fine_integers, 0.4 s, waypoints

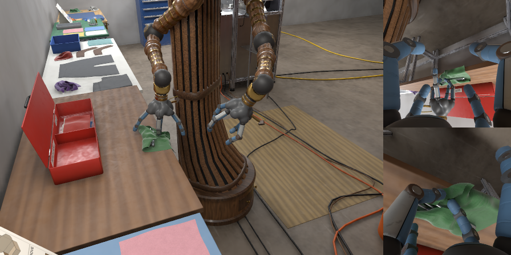R -77 -517 866, -12 -7 -99, 47 -88 0, 11, tips 0 -17 176, 120 0 175, 0 14 175, -120 0 175. L 241 -474 932, -56 -12 -82, 71 -57 -40, 119, tips 0 70 179, 70 0 179, 0 -69 179, -69 0 179. Base. Camera 654 -1505 1599, -42 75 -51, 88 47 -3
-7705,-51675,86616,30084,7487,-2092,1142,0,-1684,17612,11967,-18,17501,-20,1417,17518,-11994,20,17509,24081,-47364,93219,-25065,-13527,8543,11937,0,6962,17873,6957,9,17852,0,-6935,17858,-6925,-4,17861,0,0,0

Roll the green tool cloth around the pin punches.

-7543,-52022,86473,30067,7466,-2087,0,0,-1099,17334,11619,-18,17645,-20,625,17097,-11623,20,17644,24094,-47386,93219,-25064,-13526,8545,11949,0,6916,17876,6920,9,17856,0,-6975,17861,-6887,-5,17864,15,-11,-4
